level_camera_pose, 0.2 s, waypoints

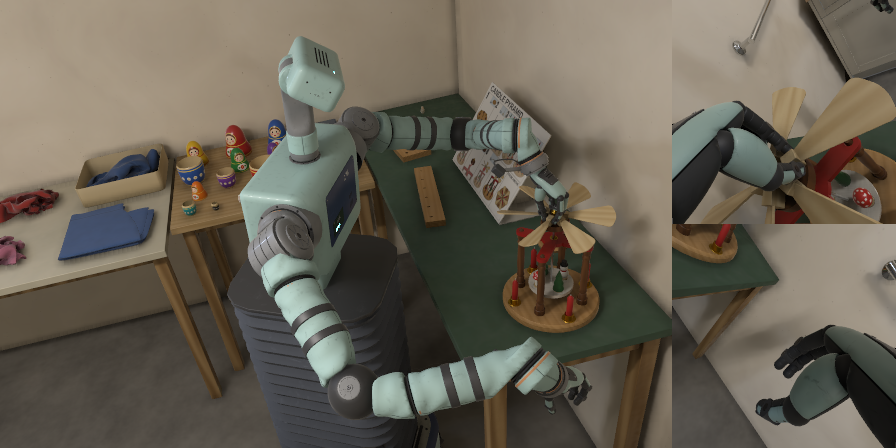R 269 955 707, 0 100 0, 90 0 43, 35, tips 12 15 104, 18 63 106, 4 63 105. L 353 829 1104, -4 100 -4, -73 0 69, 3, tips 13 -29 104, 13 -50 105, 5 -37 56. Base. Camera 1897, -9 57 82, 99 16 0
R567739427500600500590500543035t500500500i500500500m500500500 L588707526496600496427500569003t500500500i500500500m500500500 B500500500

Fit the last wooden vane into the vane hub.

L588706526496600496428500569003t500501500i500499500m500500499
